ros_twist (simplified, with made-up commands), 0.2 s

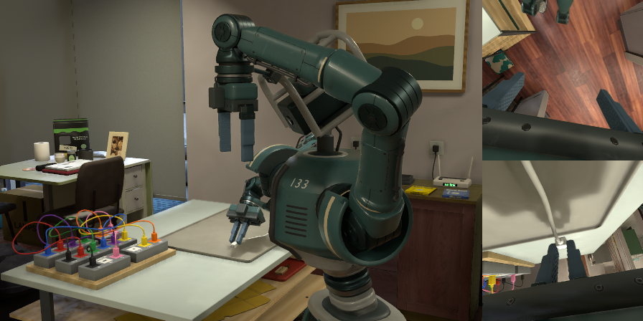R 54 -563 54, 53 51 -67, -69 72 0, 14. L 305 178 471, 0 0 -100, 0 100 0, 110. Base. Camera 645 1169 633, -33 -93 -17, -94 34 -1

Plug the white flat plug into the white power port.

right_twist: {linear: {x: 0.100, y: 0.055, z: 0.129}, angular: {x: -0.40, y: 0.34, z: 0.48}}
right_gripper: {position: 0.000}
left_twist: {linear: {x: 0.000, y: 0.000, z: 0.000}, angular: {x: 0.00, y: 0.00, z: 0.00}}
left_gripper: {position: 0.110}
cmd_vel: {linear: {x: 0.000, y: 0.000}, angular: {z: 0.00}}
